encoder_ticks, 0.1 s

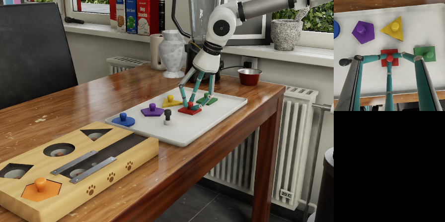R joints 37 60 -58 87 -126 55 -28, 563 -362 29, 36 -1 -93, -51 -84 -18, 15, tips 0 -13 198, 13 8 199, -11 6 199. Torso joints 463. Base. Camera -46 581 430, 56 -75 -35, -80 -60 0
2472,2727,1387,3042,617,2671,1729,15,0,-13,198,13,8,199,-11,6,199,463,0,0,2048

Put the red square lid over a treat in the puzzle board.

2485,2741,1394,3072,625,2698,1737,1,0,1,193,-6,-4,191,8,-4,191,463,0,0,2048
